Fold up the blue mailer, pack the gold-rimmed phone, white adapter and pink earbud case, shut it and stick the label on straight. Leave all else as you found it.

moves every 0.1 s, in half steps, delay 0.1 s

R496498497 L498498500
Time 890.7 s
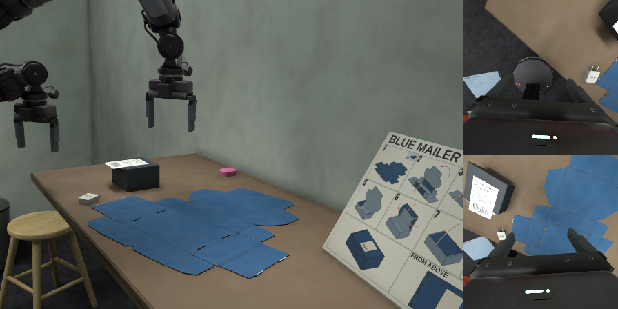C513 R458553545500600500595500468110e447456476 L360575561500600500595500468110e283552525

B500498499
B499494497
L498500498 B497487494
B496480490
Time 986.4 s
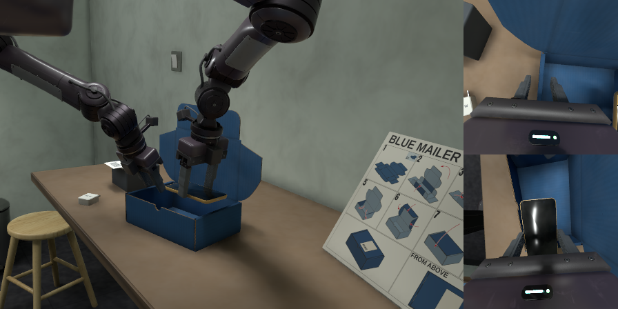C513 R479578488485598514567500575068e517481413 L452589525532586540578500437040e354501512

R474510527502492500500
R486506510
hold
hold
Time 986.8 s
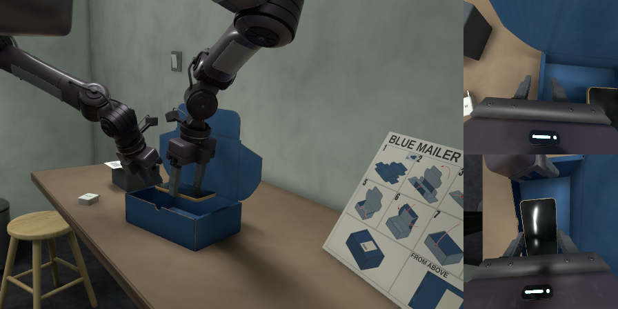C513 R474580494484598513563499578068e512483421 L452589525533586540578500437040e354501512

R501498496500500500500
R500498498
hold
L501498496
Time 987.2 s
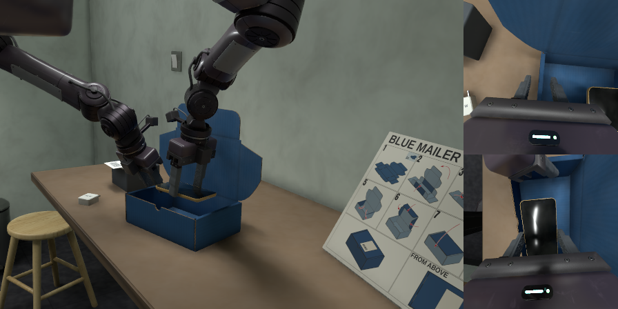C513 R474580494484598513563500578068e512483421 L452589525533586540578500437040e354501512

hold
hold
hold
R500508498 L498498498
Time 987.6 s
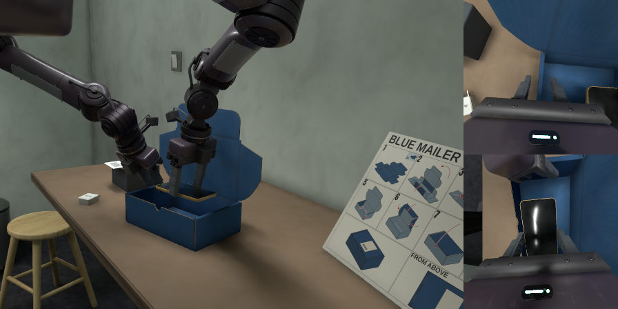C513 R474580494484598513563499578068e512483421 L452589524533586540578500437040e354501512

R501522496
R501534496
R501544496500502500500
R501556496e478520515
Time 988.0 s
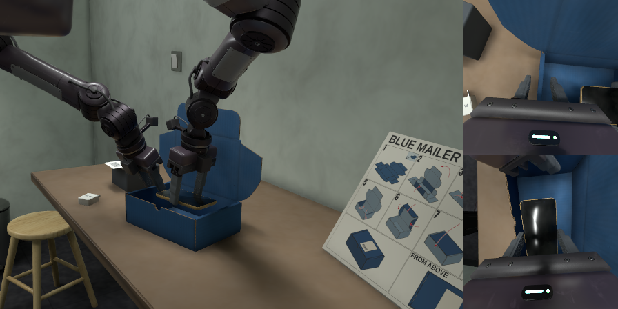C513 R475586494484598513563500578068e510485421 L452588524533586540578500437040e354501512

R498562498
R498556500
R498548498
R501536496
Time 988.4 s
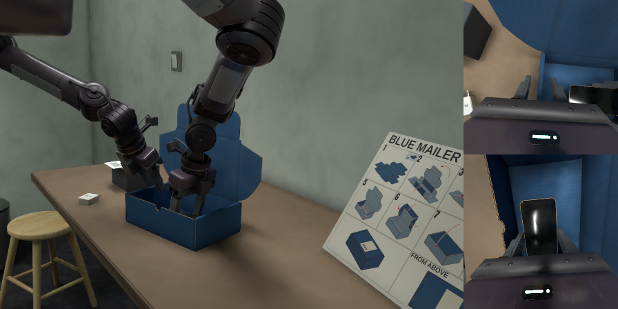C513 R475599494484598513564500577068e505491424 L452589525533586540578500437040e354501512

R501524496
hold
hold
R499498496
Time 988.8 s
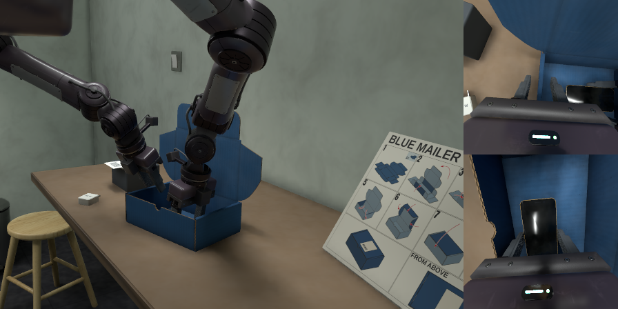C513 R475604494484598513564500577068e502493425 L452589524533586540578500437040e354501512

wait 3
R501498496
hold
R501498496
hold
hold
R501498496500500500510 L500498498500500500524
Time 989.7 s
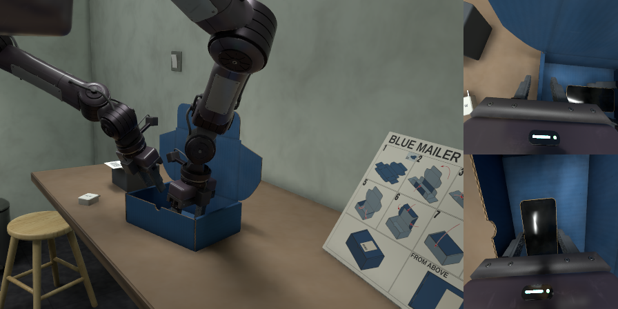C513 R475604494484598514564500577068e502493425 L452589524533586540578500437040e354501512

R501498496500500500506
hold
hold
hold
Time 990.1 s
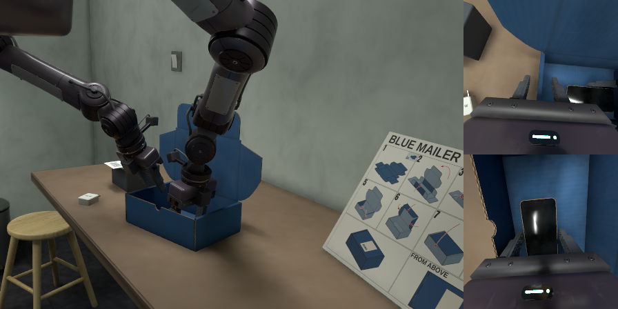C513 R475604493484598514564500577078e503493424 L452588525533586540578500437051e354501512

hold
hold
hold
R498490498 L496492497498498502500
R498476498 L490480497495496503500
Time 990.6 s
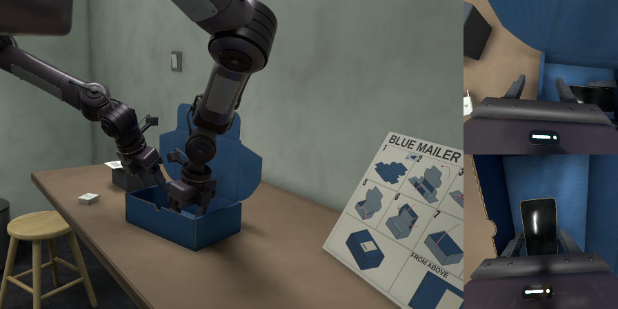C513 R475604493484598513564500577074e503493424 L452588525533586540578500437064e354501512

R500454498 L474470498491492505500
R500432498 L451466505487486506500
R503416494 L429472517487484508500
R508410489e538456487 L414486525487484508500e458482500
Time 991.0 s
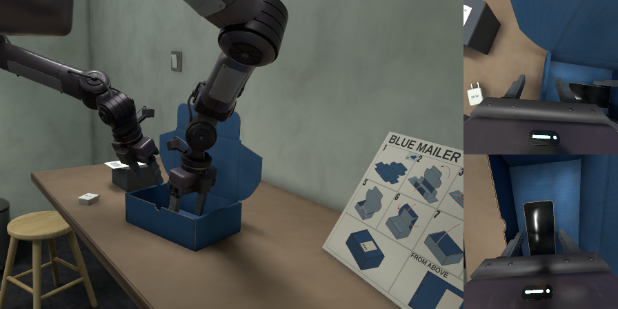C513 R475595494484598514564499577074e507490422 L446583525527589536582499442064e349501511

R526420475 L407496528487486508500
R551442454 L407500530487486508500
R564462442 L407502528487486508500
R565472440 L407502528487486508500
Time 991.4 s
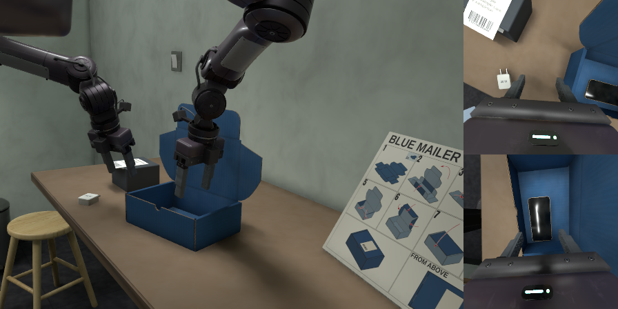C513 R481578488485598514564499577074e517481415 L426581532518594529588498452064e338496511

R553478453 L414510525487486508500
R537486467 L422522524485484510500
R521494479 L441528516487486508500
R509498491 L466530510491492505500
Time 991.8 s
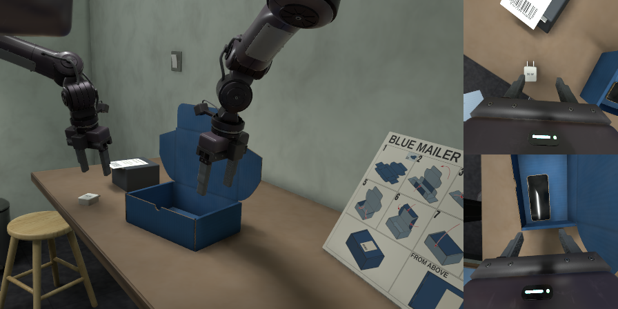C513 R493573478484598514564499577074e523477403 L407584537509598520593499463064e330489511

L485522504496496501500
L496510499
R499498496
hold
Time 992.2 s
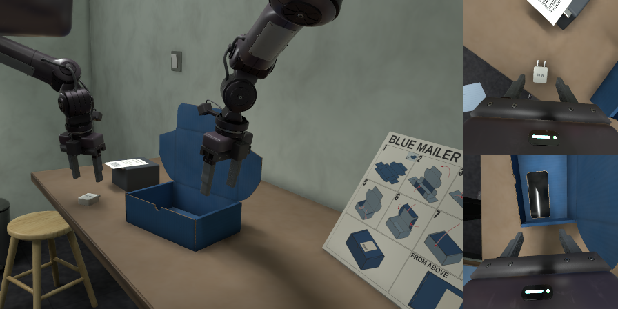C513 R494573478484598513564500577074e523476402 L403589539506599516594500467064e330490510

hold
hold
L500506500
L500516500
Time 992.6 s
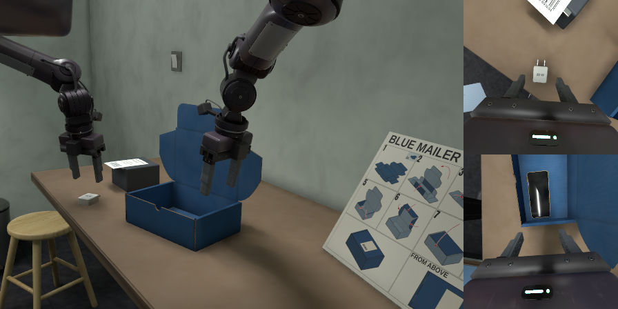C513 R494573477484598513564500577074e523476402 L403589539506599516594500467064e330490510

L500528500500498500500e516512502
L498536502
L500538502
L500538498
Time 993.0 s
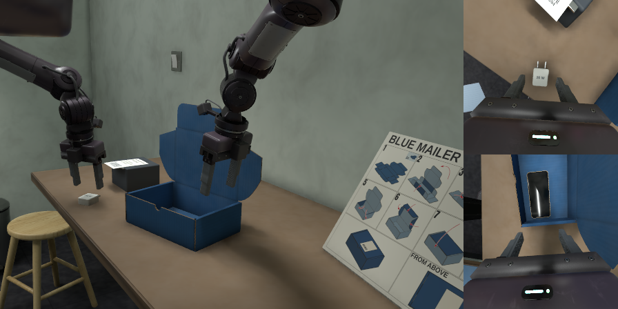C513 R494573477484598513564500577074e523476402 L403595540506599516594500467064e332492510

L498530498
L498520498502500500500
L500508498
hold
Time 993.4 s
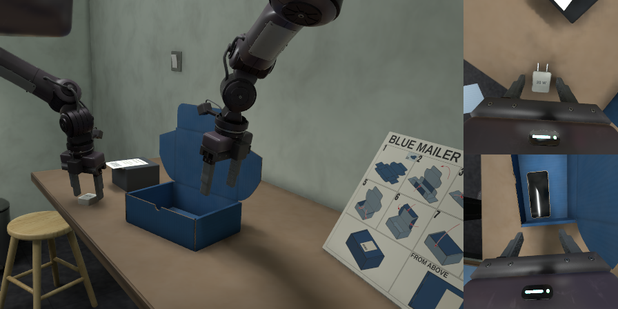C513 R494573477484598513564500577074e523476402 L403602540506598516594500467064e334495509

L500498498
hold
L498498498500500500467
hold
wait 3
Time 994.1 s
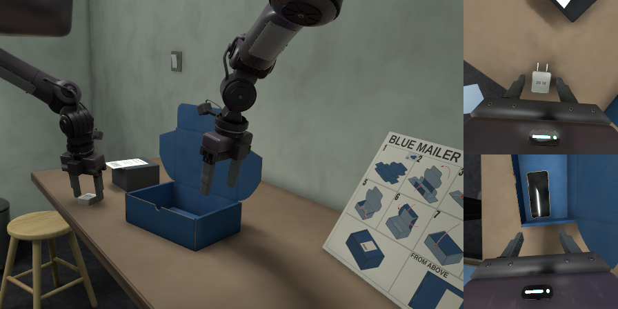C513 R494573477484598513564500577074e523476402 L403603540506598517594500467060e335496509

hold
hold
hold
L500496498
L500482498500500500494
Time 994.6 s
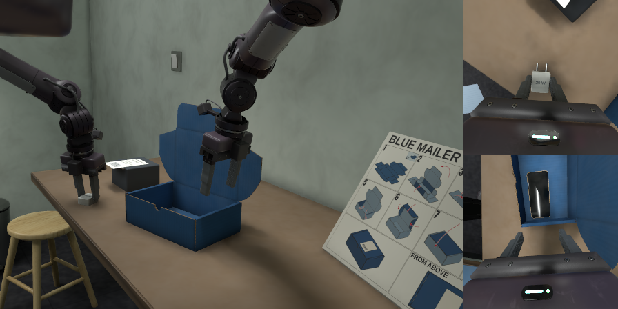C513 R494573477484598513564500577074e523476402 L403603540506598517594500467037e335496509

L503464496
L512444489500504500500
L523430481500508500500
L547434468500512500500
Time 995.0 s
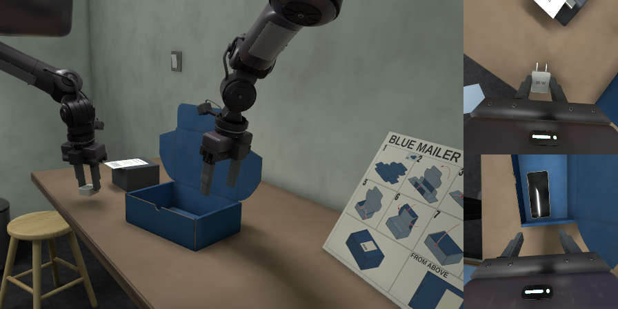C513 R494573477484598513564500577074e523476402 L405593539506598516594500465038e333493510

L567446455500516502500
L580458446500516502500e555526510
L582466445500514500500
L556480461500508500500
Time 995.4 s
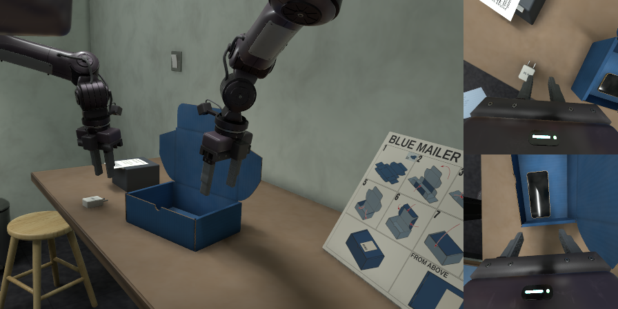C513 R494573477484598513564500577074e523476402 L420582529508598516589500455031e339495512

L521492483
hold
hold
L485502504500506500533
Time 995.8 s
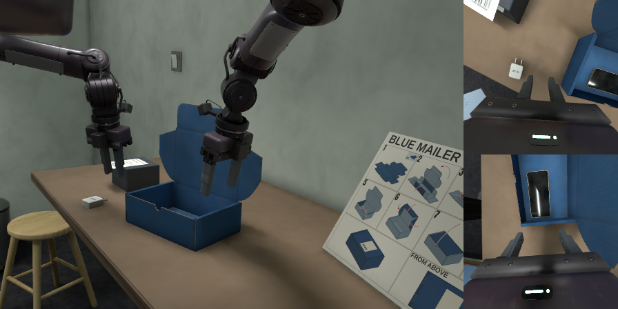C513 R494573477484598513564500577074e523476402 L425581526508598515588500453031e345498512

L475508509500510500500
L459514517500514500500
L444520523500516500500
L438524524500516498500
